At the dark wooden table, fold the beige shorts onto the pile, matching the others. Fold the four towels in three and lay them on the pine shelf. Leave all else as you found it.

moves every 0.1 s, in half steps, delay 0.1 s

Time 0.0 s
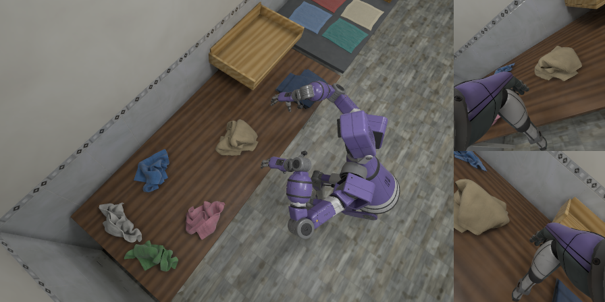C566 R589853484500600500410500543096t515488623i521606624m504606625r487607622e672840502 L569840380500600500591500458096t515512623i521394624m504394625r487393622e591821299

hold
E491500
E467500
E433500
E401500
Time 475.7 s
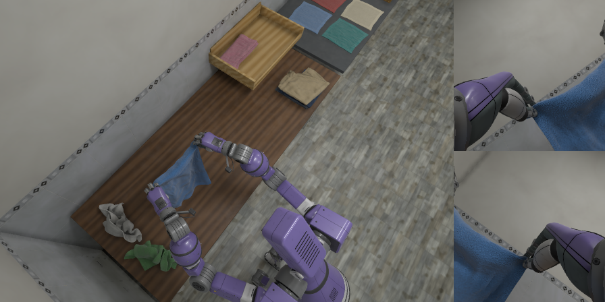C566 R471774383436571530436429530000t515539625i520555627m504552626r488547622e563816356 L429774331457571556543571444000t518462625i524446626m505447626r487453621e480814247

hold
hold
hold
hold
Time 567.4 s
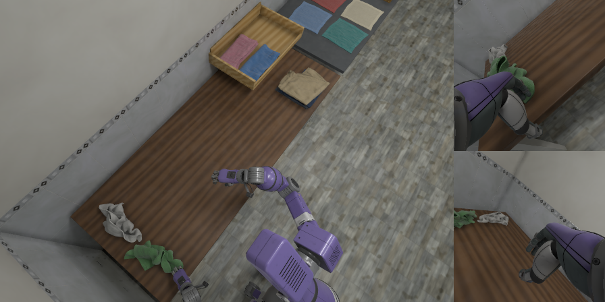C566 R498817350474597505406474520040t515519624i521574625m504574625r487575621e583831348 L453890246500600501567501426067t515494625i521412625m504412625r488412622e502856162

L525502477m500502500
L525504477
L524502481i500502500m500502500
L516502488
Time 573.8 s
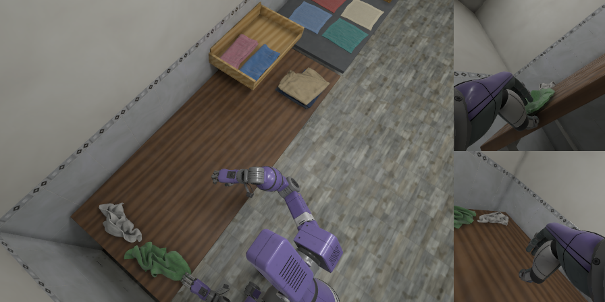C566 R498817350474597505405474520040t515519624i521574625m504574625r487575621e583831348 L456891245433562542552579467031t515475624i521430625m504429625r488427622e561869176

L498490504i500498500
L500490503
L498490501
L498490501
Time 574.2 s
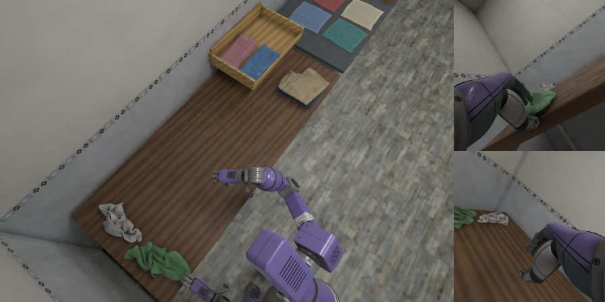C566 R498817350474597505406474520040t515519624i521574625m504574625r487575621e583831348 L456888246433562542552579467035t515478625i521428625m504428626r488427622e561870176

L494490505
L489492506
L489496506
L489500506
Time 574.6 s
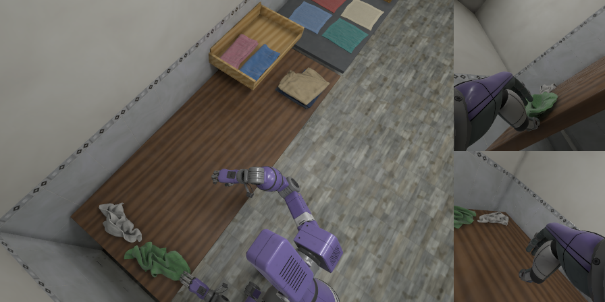C566 R498816350474596505406474520040t515519624i521574625m504574625r487575621e583831348 L455886247434562542552579467038t515482625i521428625m504428626r488427622e560870178

L488502507t500497499
L488504507t500495499
L488506507t500493499
Lt500491499
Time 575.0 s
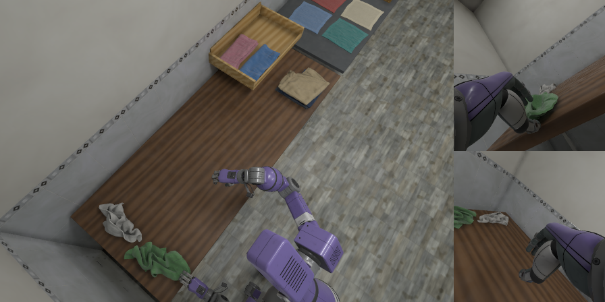C566 R498816350474596505406474520040t515519624i521574625m504574625r487575621e583831348 L454886247434562542553578467041t515485624i521428625m504428626r488427622e560871178

Lt500489499
Lt500488499
Lt501487499
L492504503500500500500t501486499
L497500502498502497500t501485499
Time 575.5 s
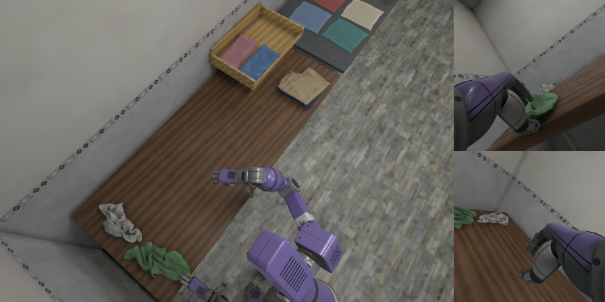C566 R498816350474596505406474520040t515519624i521574625m504574625r487575621e583831348 L454886247435564541554577466039t515483624i521428625m504428626r488427622e560871179

L498496501498504497500t501486499
L500494500498504497500t501486499
L495496504499504498500t501487498
L489500506t500502500
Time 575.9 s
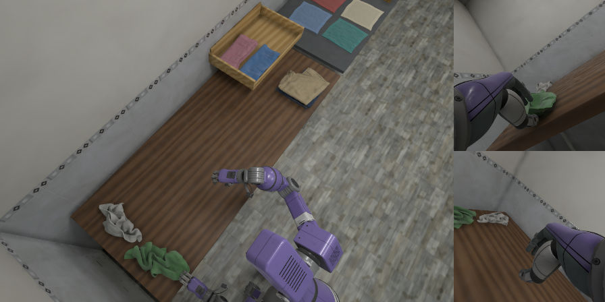C566 R498816350474596505406474520040t515519624i521574625m504574625r487575621e583831348 L454886248439567542556574463026t515469624i521428625m504428626r488427622e558871177

L488502507t500508501
L489502509t500509501
hold
L498500501
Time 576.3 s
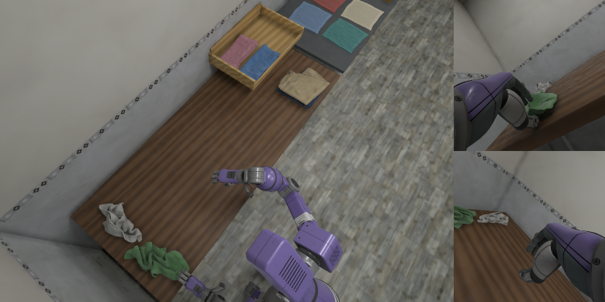C566 R498817350474597505406474520040t515519624i521574625m504574625r487575621e583831348 L452886249439567542555574462034t515478624i521428625m504428626r488427622e556872178

hold
hold
L500502500496500495500t500496500i500503500m500504500r500503500
L500502500494500492500t500494500i500505500m500506500r500505500
L498502501494500489500i500505500m500506500r500505500
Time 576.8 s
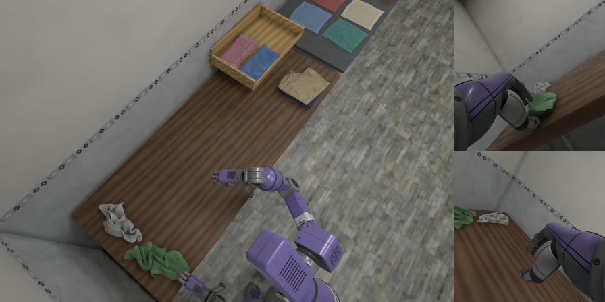C566 R498817350474597505405474520040t515519624i521574625m504574625r487575621e583831348 L452886249440568541556573462034t515478624i521428625m504429626r488427622e556872179

L498504501493500488500t500495500i500505500m500506500r500505500
L500504500491500489500t500496500i500505500m500506500r500505500
L500502500493500491500t500496500i500505500m500506499r500505500
L498502501494500489500t499496500i500505500m500506499r500505500
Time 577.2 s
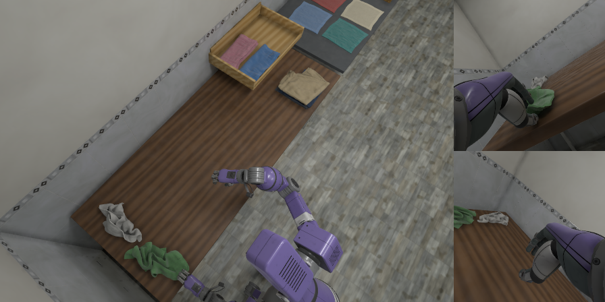C566 R498817350474597505405474520040t515519624i521574625m504574625r487575621e583831348 L452887249445575537562566458020t516471625i521435625m504437626r488434622e556873181

L498502501494498489500t499495500i500505500m500506500r500505500
L500504500491500489500t500495500i500506500r500505500
L501504502493500491500t500495500i500506500m500505500r500506500e486504501
L500502500495500494500t500495500i500506500m500506500r500506500
